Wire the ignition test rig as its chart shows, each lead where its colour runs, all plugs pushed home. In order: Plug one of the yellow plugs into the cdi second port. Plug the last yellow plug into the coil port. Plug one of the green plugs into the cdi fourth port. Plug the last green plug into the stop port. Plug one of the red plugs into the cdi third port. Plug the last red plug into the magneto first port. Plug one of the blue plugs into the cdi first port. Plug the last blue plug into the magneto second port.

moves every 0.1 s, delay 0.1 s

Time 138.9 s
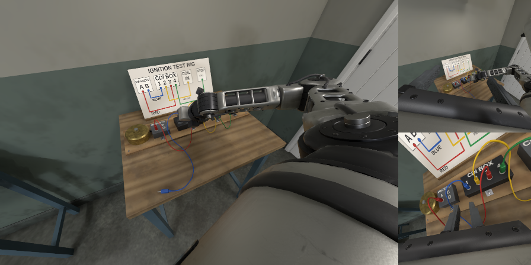C545 R485597363454575548589536529027e582545331 L447489265521518596596517476110e384526192 E460545

R501503461478514515500
R500504461477514513500
R500504462476514512500
R500504462477514511500
R500504462476514510500
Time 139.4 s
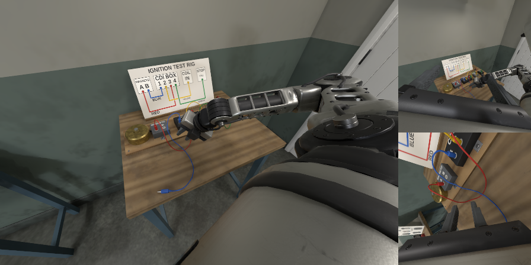C545 R486597342443577529577562484030e588543328 L447489265521518596596517476110e384526192 E460545

R501504462475514508500
R501504462475514507500
R500504462475514506500
R500504463474514505500e501499499
R500504466476512504500
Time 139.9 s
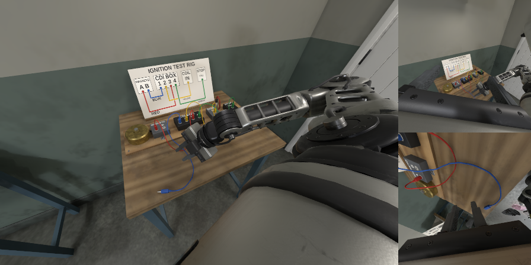C545 R486600321437577509556554437030e591543325 L447489265521518596596517476110e384526192 E460545

R499504475482509502500
R497504482487506500500
R497504485488505500500
R496505485488506501500e499514497
R491510484484508500500e497532492
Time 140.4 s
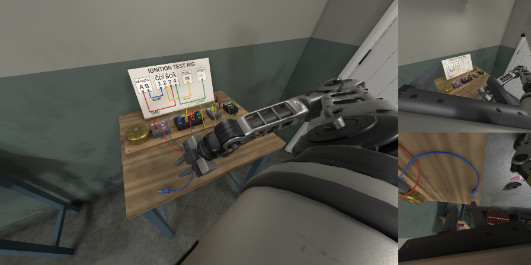C545 R485602307434575495542530414030e590545326 L447489265521518596596517476110e384526192 E460545

R484516484479510498500e491549487
R480517487481509498500e486552485
R480516491487506499500e484543486
R485512495494503499500e487530489
R491507497e491519492
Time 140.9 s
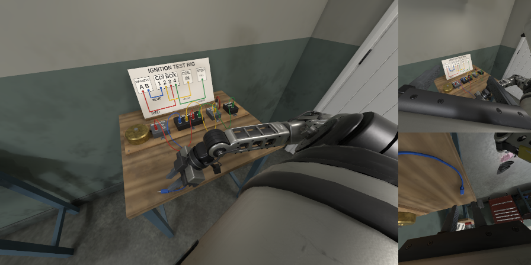C545 R477609300433572481528501404030e585567319 L447489265521518596596517476110e384526192 E460545

R495504499500500500500e496512494
R498502500e499507495
Re500504496
hold
hold
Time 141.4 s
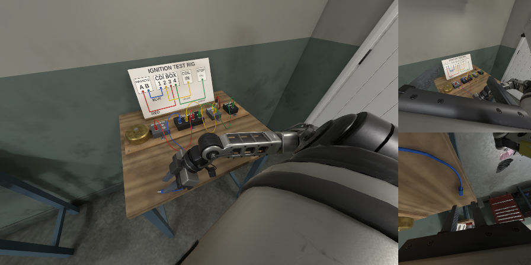C545 R474611299434572481527499404030e582574316 L447489265521518596596517476110e384526192 E460545

R497505499e497508495
R493511499500499500500e494517489
R493516500e494519485
R495518500500499501500e496517484
R497517500e498511488
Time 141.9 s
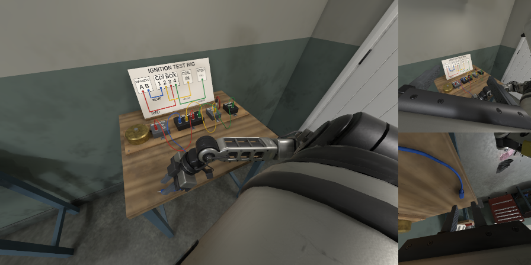C545 R472616299434572480528499404030e580580312 L447489265521518596596517476110e384526192 E460545

R499514500
R500510500
R500507500
hold
R500501500
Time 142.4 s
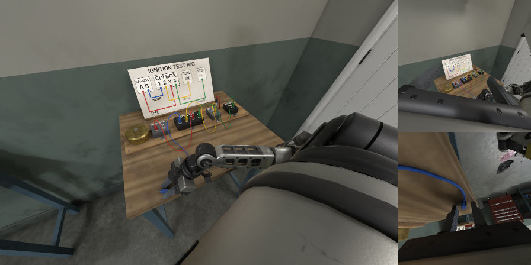C545 R471623299433572480529499404030e580583308 L447489265521518596596517476110e384526192 E460545

R500500500500500500470
hold
hold
hold
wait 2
R503488501502500500500
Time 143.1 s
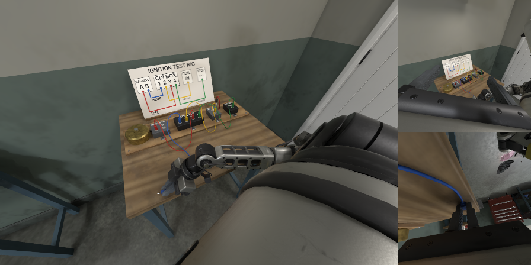C545 R471623299433572480529499404011e580583308 L447489265521518596596517476110e384526192 E460545

R506476502505498501500
R508469502512494503500e509492501
R508465503520490506500e511491500
R507465506524489506500e510487507
R505468512525489505500e506484513
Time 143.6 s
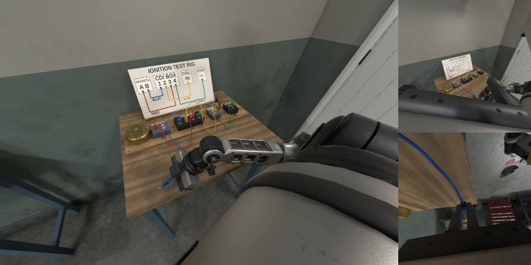C545 R474610300431571487536519409011e584579309 L447489265521518596596517476110e384526192 E460545

R500474520525489503500e501485515
R497480527525489501500e497487515
R494488532526489500500e494490514
R492494535526490499500e492493513
R491496535525490497500e490495512
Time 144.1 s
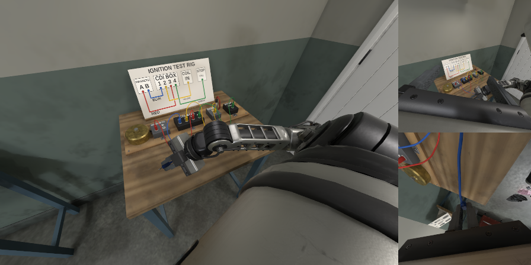C545 R474597312429570507552559438011e584572317 L447489265521518596596517476110e384526192 E460545

R491497535525490495500e489496511
R491497535525490494500e487497511
R491497535525490493500e486496512
R492497535524490491500
R492497536523490489500
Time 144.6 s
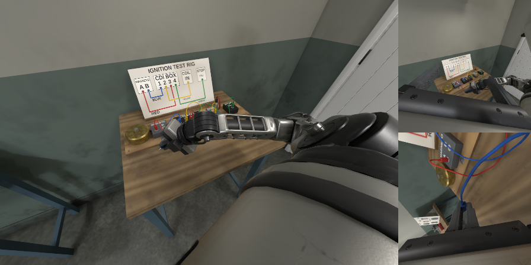C545 R469595331432568527567573483011e577569323 L447489265521518596596517476110e384526192 E460545

R492497536523490488500
R491497535522490487500e482492513
R492496536521490485500e481490514
R492496536520490484500e480491513
R492499535519490483500
